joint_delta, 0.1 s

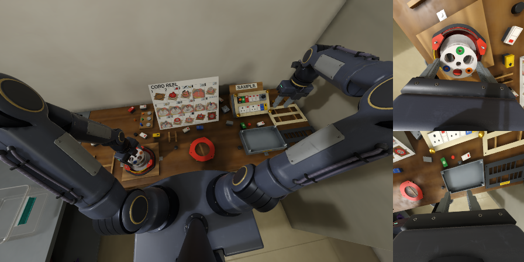R joints 41 11 13 89 -21 72 -13, 382 -468 1118, 0 0 -100, -17 -98 0, 40. L joints -4 30 -24 130 -24 18 67, 326 279 903, 0 0 -100, 88 -48 0, 89. Torso joints 592. Base. Camera 38 -11 1588, 49 -8 -87, -16 -99 0

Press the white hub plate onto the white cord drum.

R500499500500500501500500 L501513496499504487496489 T499 B500500500
